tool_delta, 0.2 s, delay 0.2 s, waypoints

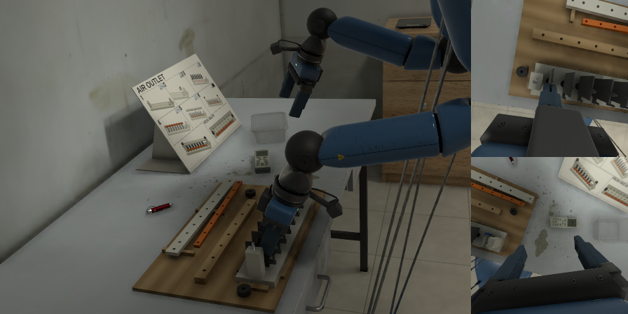R 101 428 1333, -39 91 15, -15 -23 96, 94. L 4 568 873, -37 92 14, 35 0 94, 2. Base. Camera 645, -4 39 92, 99 10 0

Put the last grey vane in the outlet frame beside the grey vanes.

R501500500501501500500 L500500500500500500508 B500500500
